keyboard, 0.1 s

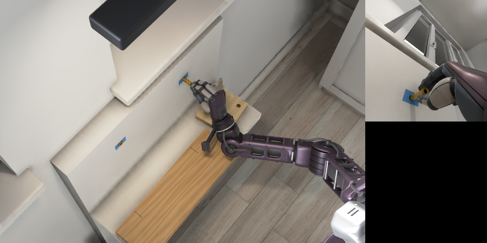R 36 1331 720, -72 -6 70, 22 -96 15, 4, tips 12 30 104, 20 47 105, 5 46 105, -8 36 47, -19 35 43. Base. Camera 1569, 0 91 42, 100 0 0

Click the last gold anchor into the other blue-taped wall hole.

> a3 w1 x4
